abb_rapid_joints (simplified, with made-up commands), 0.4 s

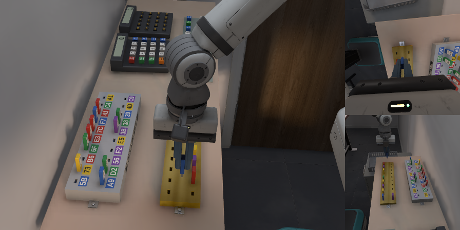R joints -23 27 106 0 46 110, 530 199 74, 0 0 -100, 100 6 0, 7. Torso joints 452. Camera 498 773 636, 8 -78 -62, -99 -12 3
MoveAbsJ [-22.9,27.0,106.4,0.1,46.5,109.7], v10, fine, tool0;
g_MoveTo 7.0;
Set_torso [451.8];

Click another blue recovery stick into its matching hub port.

MoveAbsJ [-19.8,37.2,85.9,0.0,56.8,106.6], v300, fine, tool0;
g_MoveTo 0.0;
